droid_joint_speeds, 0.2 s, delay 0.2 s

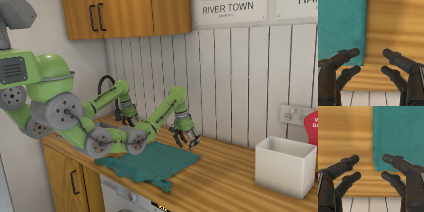R joints -1 36 23 57 132 131 43, 681 -190 1025, 21 0 -98, 0 100 0, 40, tips 18 -28 147, 18 28 147, -18 27 146, -18 -28 147. L joints -1 28 53 26 38 -115 -51, 682 191 1025, 22 0 -98, 0 100 0, 40, tips 18 28 147, 18 -28 146, -18 -27 146, -18 28 146. Torso joints 772. Base. Camera -294 -984 1567, 68 68 -27, 69 -72 -8

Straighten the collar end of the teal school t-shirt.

[0.00, -0.15, 0.14, 0.13, -0.10, 0.15, -0.10, 0.68, 0.000, 0.000, 0.000, 0.000, 0.000, 0.000, 0.000, 0.000, 0.000, 0.000, 0.000, 0.000, 0.00, -0.19, 0.20, 0.08, 0.06, -0.10, 0.05, 0.68, 0.000, 0.000, 0.000, 0.000, 0.000, 0.000, 0.000, 0.000, 0.000, 0.000, 0.000, 0.000, 0.000, 0.162, 0.000, 0.00]
